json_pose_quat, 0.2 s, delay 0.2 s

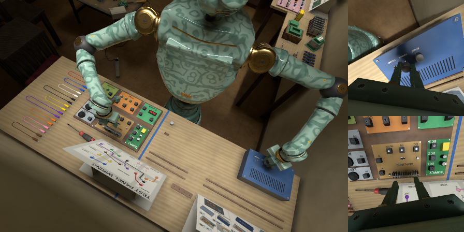R 396 -320 132, 0 0 -100, 0 100 0, 41. L 308 513 118, 1 0 -100, 75 66 1, 21. Base. Camera 689 29 1034, -45 -6 -89, -31 94 10
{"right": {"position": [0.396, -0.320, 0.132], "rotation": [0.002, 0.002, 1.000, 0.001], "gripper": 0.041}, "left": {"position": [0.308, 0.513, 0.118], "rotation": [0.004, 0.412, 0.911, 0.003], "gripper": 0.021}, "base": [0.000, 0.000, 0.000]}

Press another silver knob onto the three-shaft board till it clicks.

{"left": {"position": [0.310, 0.515, 0.109], "rotation": [0.001, 0.412, 0.911, 0.000], "gripper": 0.000}}
